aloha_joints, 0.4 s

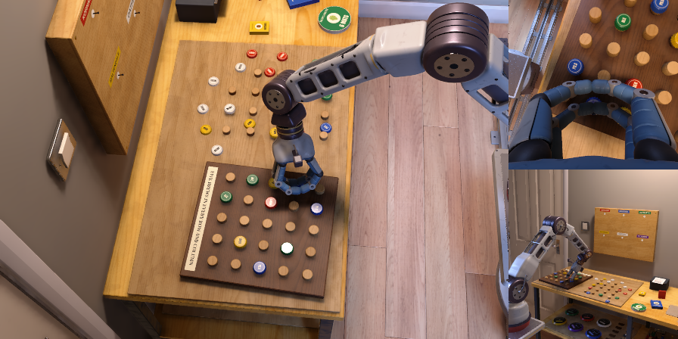R joints 6 40 91 30 65 -40, 871 57 56, -16 48 -87, 95 30 -1, 0, tips 18 -7 131, 18 5 131, -18 6 131, -18 -6 131. Torso joints 354. Base. Camera 821 720 1370, 11 -47 -88, -99 -11 -6
[0.101, 0.703, 1.589, 0.526, 1.142, -0.696, 0.00, 0.018, -0.007, 0.131, 0.018, 0.005, 0.131, -0.018, 0.006, 0.131, -0.018, -0.006, 0.131, 0.354, 0.000, 0.000, 0.000]

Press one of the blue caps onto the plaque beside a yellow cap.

[0.101, 0.725, 1.593, 0.532, 1.121, -0.709, 0.00, 0.018, -0.005, 0.130, 0.018, 0.001, 0.129, -0.018, 0.002, 0.128, -0.018, -0.002, 0.129, 0.354, 0.000, 0.000, 0.000]
